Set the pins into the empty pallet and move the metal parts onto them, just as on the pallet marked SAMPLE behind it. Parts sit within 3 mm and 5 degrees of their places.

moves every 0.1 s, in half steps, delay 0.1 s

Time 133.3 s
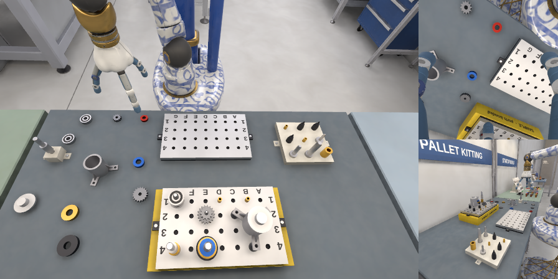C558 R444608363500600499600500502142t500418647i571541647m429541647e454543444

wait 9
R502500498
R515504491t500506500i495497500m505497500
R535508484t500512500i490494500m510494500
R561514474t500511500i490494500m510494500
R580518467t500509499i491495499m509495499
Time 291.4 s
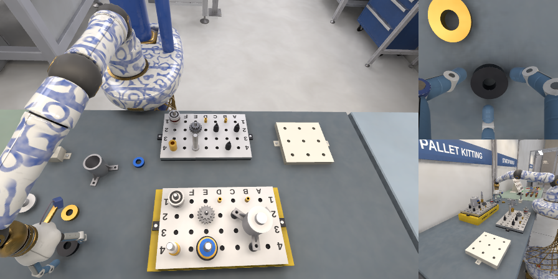C558 R406661267500600500575500434066t500459646i535520646m464520647e431579342

hold
hold
R500500500
Rt500502500i498499500m502499500
Rt500504500i496498500m504498500
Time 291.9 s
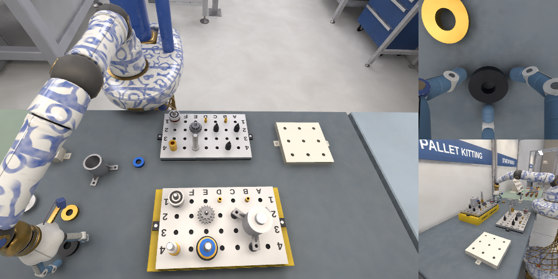C558 R407663267500600499575499434066t500459646i535520646m465520647e431580342

Rt500504500m504498500
Rt500504500i496498500m504498500
Rt500504500i496498500m504498500
Rt500504500i496498500m504498500
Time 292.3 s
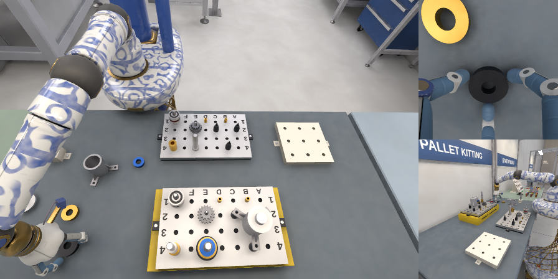C558 R407663267500600499575499434056t500464646i531518646m469518647e431580342

Rt500504500i496498500m504498500
Rt500499500i501500500m504498500
Rt500501500i499499500m501500500
Rt500507498i491495497m508495497
Rt500515496i482490494m516491494
Rt500519494i476486490m522487490
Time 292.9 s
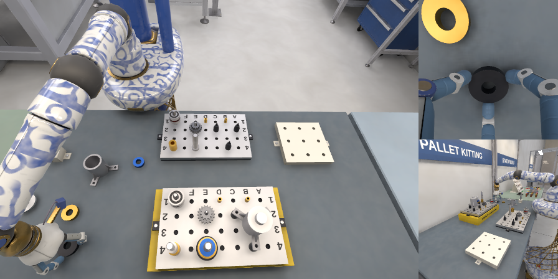C558 R407663267500600499575499434049t500467646i529517646m473516646e431580342

R500496500
R500482502
R504464506i478487491
R523452521
R542448538
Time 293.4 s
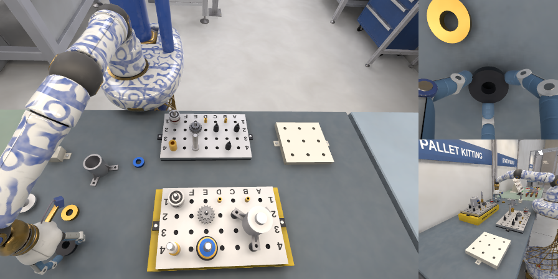C558 R407660267500600499575499434048t500468646i528517646m473515646e432577342

R561452553e572428536
R569458562502498500500e576432544
R574466566
R576470568
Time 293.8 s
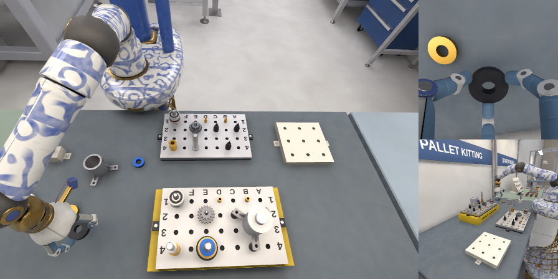C558 R419650278501600499575499434048t500468646i528517646m473515646e446561350

R576474570
R576476570502498502500i479486491m521489491
R576476568e552456563
R576474568502498500500e548460564
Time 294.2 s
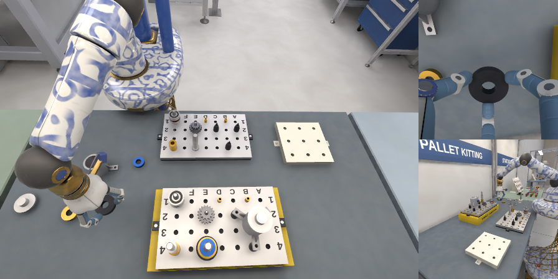C558 R435645292500600499576499435048t500468646i528517646m473515646e458548363

R578474568
R576476568
R576476568502498500500
R576476568
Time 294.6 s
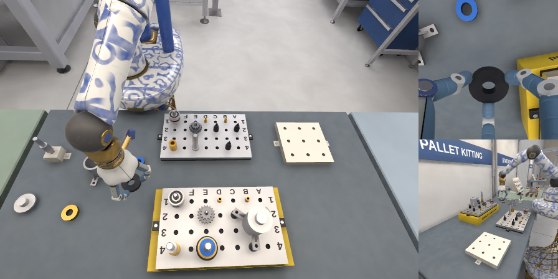C558 R451640307500600499576499435048t500468646i528517646m473516646e467539378

R576476568
R576476568e522476571
R576476566500498500500
R578476566
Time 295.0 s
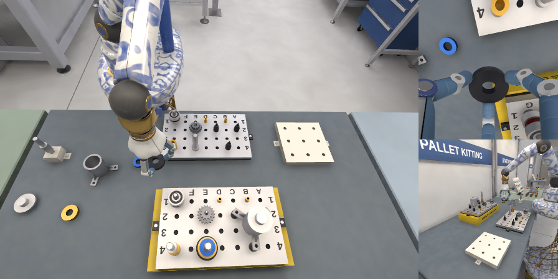C558 R468635322501600499577499436048t500468646i528517646m473516646e471532393

R576478568
R574484566
R569492562502498502500e513496549
R559502553e514502541
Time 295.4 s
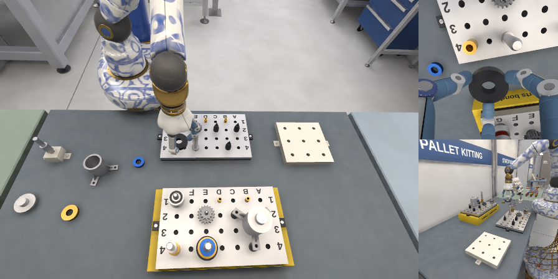C558 R484631337501600499577499437048t500468646i529517646m473516646e473528407

R538512534e513506521
R517518517
R506512506
R502504502
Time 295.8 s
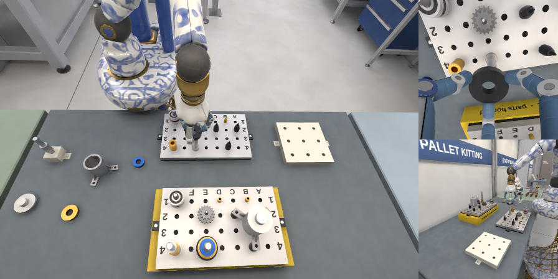C558 R493633345500600499578500437048t500468646i529517646m473516646e476529413

R500500500500500498500
hold
hold
hold
